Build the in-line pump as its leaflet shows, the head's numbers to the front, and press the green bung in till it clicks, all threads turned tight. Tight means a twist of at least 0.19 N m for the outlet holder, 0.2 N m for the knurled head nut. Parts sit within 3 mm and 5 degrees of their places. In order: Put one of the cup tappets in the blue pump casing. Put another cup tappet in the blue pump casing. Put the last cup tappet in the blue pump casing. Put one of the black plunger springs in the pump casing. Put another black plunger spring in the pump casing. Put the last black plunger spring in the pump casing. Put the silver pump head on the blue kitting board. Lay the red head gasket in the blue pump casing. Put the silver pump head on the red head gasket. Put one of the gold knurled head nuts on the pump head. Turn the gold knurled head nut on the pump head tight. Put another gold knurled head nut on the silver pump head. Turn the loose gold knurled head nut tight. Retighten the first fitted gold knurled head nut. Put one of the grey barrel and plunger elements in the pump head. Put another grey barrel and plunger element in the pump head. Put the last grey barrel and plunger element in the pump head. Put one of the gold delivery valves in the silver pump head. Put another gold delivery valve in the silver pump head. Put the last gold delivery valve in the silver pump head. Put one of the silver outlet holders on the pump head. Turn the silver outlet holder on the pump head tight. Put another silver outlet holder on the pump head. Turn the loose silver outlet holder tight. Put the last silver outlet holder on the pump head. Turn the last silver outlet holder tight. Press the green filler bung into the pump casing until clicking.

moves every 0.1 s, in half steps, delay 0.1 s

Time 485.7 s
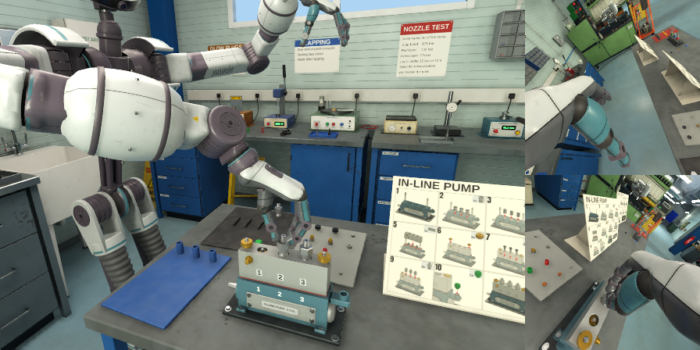C519 R507584402501600500597499475008t521544653i533573655m509572654e382498355 L553478548499600501401499511119t521514652i530370654m506370654e491486640

R500518500501596503500m501506504e582518523
R500518500501602503500e597520531
R500518500499604502500e602522538
R500518500498606504500t501502499e603526545
R500518500500606504500e596532549
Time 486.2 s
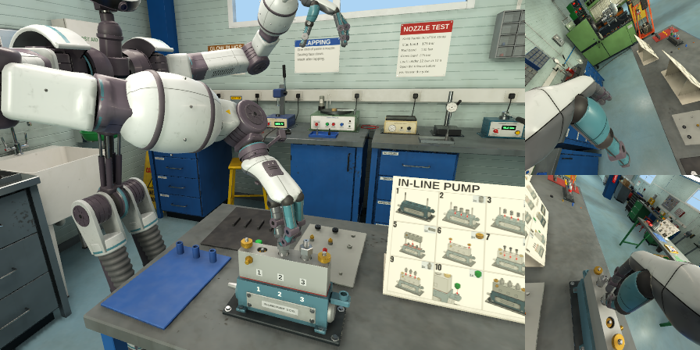C519 R507584402502600501542500409008t521544654i533573655m509572654e402502362 L553479548499600501401499511119t521514652i530370654m506370654e491487640

R500516500500600504500e586524548
R500506500501566503500e555500532
R500496500501522503500e521480513
R499496497499466502500
R497498496500420500500t500501500e445470468
